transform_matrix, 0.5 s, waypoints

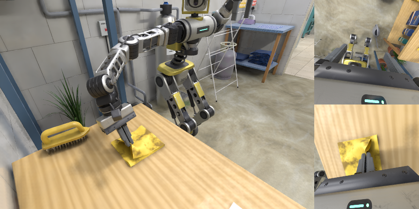R 353 -713 46, 34 12 -93, 0 -99 -13, 3. L 338 -50 372, 0 0 -100, 0 -100 0, 110. Camera 731 -903 459, -64 54 -54, 66 75 -3
right matrix: 0.940 0.005 0.342 0.353 -0.038 -0.992 0.119 -0.713 0.339 -0.125 -0.932 0.046; gripper: 0.003
left matrix: 1.000 0.001 0.000 0.338 0.001 -1.000 -0.001 -0.050 0.000 0.001 -1.000 0.372; gripper: 0.110

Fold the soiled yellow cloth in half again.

right matrix: 0.940 -0.003 0.342 0.352 -0.037 -0.995 0.094 -0.718 0.340 -0.101 -0.935 0.037; gripper: 0.000
left matrix: 1.000 0.001 -0.001 0.338 0.001 -1.000 -0.001 -0.050 -0.001 0.001 -1.000 0.372
